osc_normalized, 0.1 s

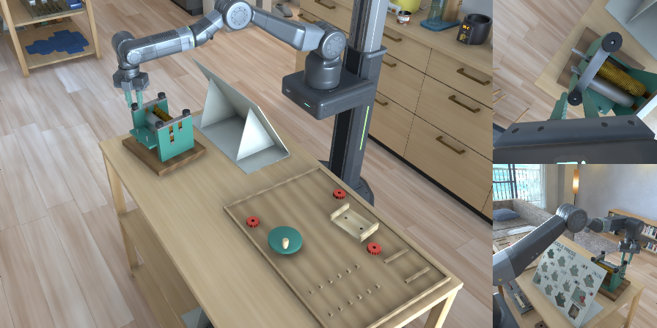R 804 -125 178, 0 1 -100, -70 71 0, 27. Base. Camera 1239 1306 1073, -41 -66 -63, -85 53 0

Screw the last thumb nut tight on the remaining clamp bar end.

[0.003, -0.001, 0.000, -0.003, -0.005, 0.000, 0.33, 0.000, 0.000, 0.000]
